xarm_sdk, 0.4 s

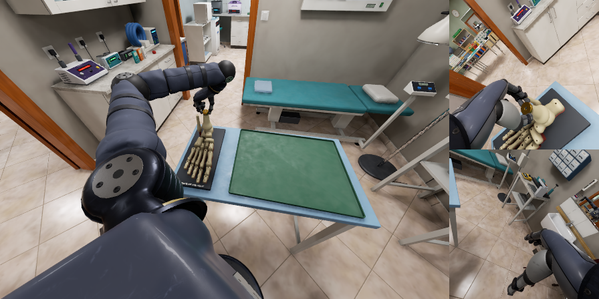R 384 -492 285, 0 0 -100, 99 -17 0, 96, tips 15 -12 123, 21 106 124, 4 106 125, -13 107 122, -28 104 102. L 421 595 188, 0 0 -100, 52 -85 0, 21, tips 15 -28 125, 24 -64 126, 6 -65 126, -10 -40 62, -21 -39 56. Base. Head 51 48. Camera 101 61 591, 43 52 -74, 77 -63 0
right.set_servo_cartesian([383.9, -492.3, 284.7, 179.9, -0.2, 80.2])
right.set_gripper_position(850)
right.move_thumb(14.9, -12.1, 123.1)
right.move_index(21.1, 105.7, 124.2)
right.move_middle(3.9, 106.3, 125.3)
right.move_ring(-12.5, 106.7, 121.6)
right.move_little(-28.2, 104.4, 102.2)
left.set_servo_cartesian([421.5, 595.1, 188.5, -179.9, -0.2, 31.6])
left.set_gripper_position(188)
left.move_thumb(15.2, -28.1, 124.8)
left.move_index(24.1, -64.0, 125.9)
left.move_middle(6.2, -64.8, 125.5)
left.move_ring(-9.6, -40.4, 62.1)
left.move_little(-20.6, -38.9, 55.8)
base.move(0.0, 0.0, 0.0)
head.move(50.6, 47.6)

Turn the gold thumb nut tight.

right.set_servo_cartesian([383.6, -492.1, 284.7, 179.9, -0.3, 80.3])
right.move_thumb(14.9, -12.0, 123.1)
left.set_servo_cartesian([420.7, 595.5, 188.2, -180.0, 0.1, 0.5])
left.set_gripper_position(57)
left.move_thumb(16.7, -48.0, 118.9)
left.move_index(22.8, -54.6, 122.9)
left.move_middle(5.5, -56.1, 122.6)
left.move_ring(-9.5, -40.8, 57.8)
left.move_little(-20.5, -38.9, 53.3)
head.move(50.5, 47.6)
